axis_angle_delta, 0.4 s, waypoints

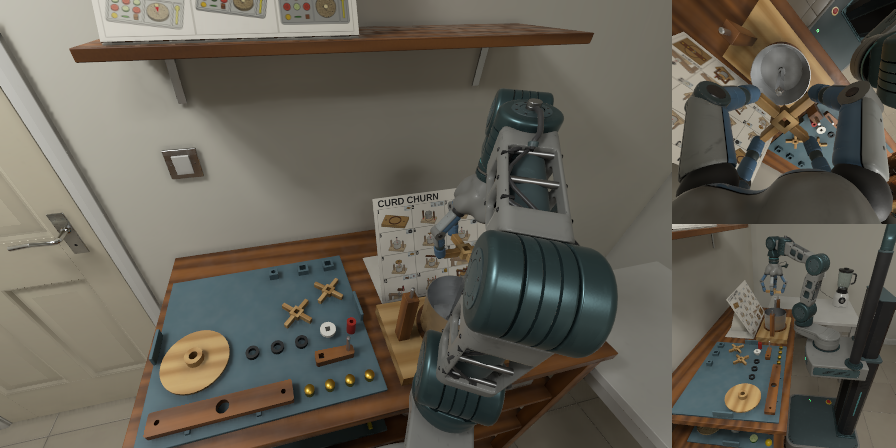R 395 -213 303, 1 0 -100, 3 100 0, 90, tips 0 -54 157, 55 0 157, 0 56 158, -55 0 157. Base. Head -13 38. Camera 24 143 708, 77 -18 -62, -23 -97 0

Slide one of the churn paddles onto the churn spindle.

position: 0.0 -1.0 -1.2; rotation: -0.78 0.50 -0.39 0.3; gripper: 7.6; thumb: 0.0 1.2 -0.2; index: -2.0 0.0 -0.3; middle: 0.0 -2.0 -0.3; ring: 2.0 0.0 -0.3
base: 0.0 0.0 0.0
head: 0.2 -0.1
